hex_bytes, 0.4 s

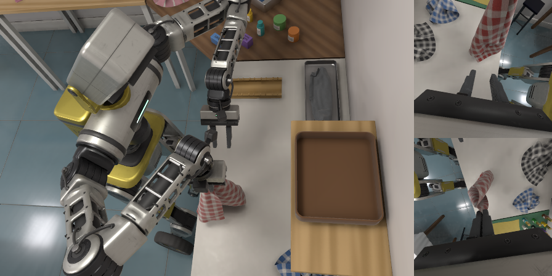R -156 908 333, -1 100 -1, 99 0 -10, 2. L -134 1023 513, -7 82 -57, -99 -1 11, 33. Base. Camera 1222, -15 88 46, 98 17 0

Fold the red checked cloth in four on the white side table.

7E683C7927F379880EFFF8037D596C807A63815B36800800800
